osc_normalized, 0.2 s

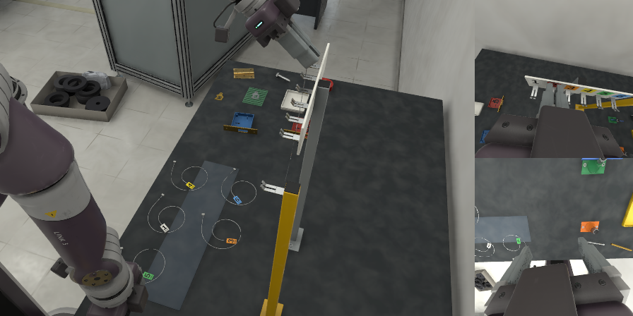R 346 -49 182, 0 0 -100, 0 -100 0, 94. L 606 331 493, 74 -12 -66, -16 -99 0, 7. Camera 571 -275 880, -10 67 -74, 99 15 0

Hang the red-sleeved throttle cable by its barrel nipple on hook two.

[0.000, 0.000, 0.000, 0.000, 0.000, 0.000, -1.00, 0.008, 0.002, -0.058, 0.000, 0.000, 0.000, 0.88]
